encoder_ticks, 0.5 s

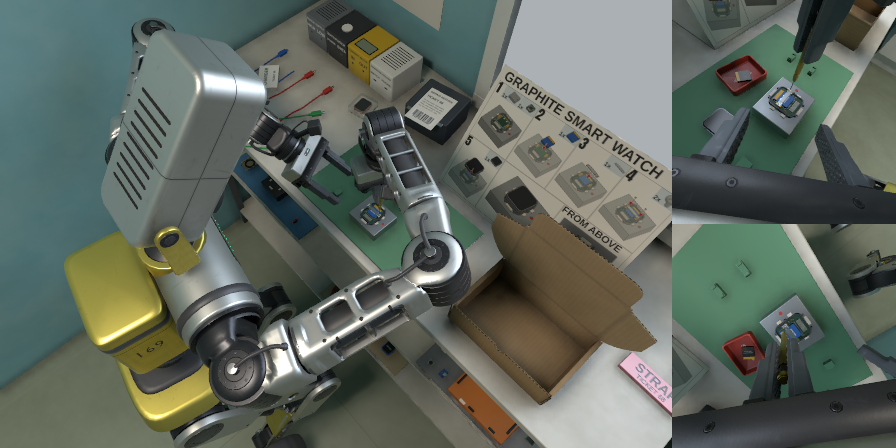R joints 105 10 -100 87 -75 83 -1, 434 14 129, 0 0 -100, -97 25 0, 8. L joints 96 67 -113 138 -133 30 -140, 386 96 104, 47 -63 -61, -80 -60 0, 70. Torso joints 303. Base. Camera 90 -458 1017, 22 45 -86, 85 -52 -5
3237,2165,905,3035,1191,2996,2033,8,3142,2807,760,3621,534,2385,453,70,303,0,0,2048

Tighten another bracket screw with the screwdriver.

3201,2165,949,3020,1157,3033,1326,0,3143,2808,760,3621,536,2385,452,70,302,0,0,2048
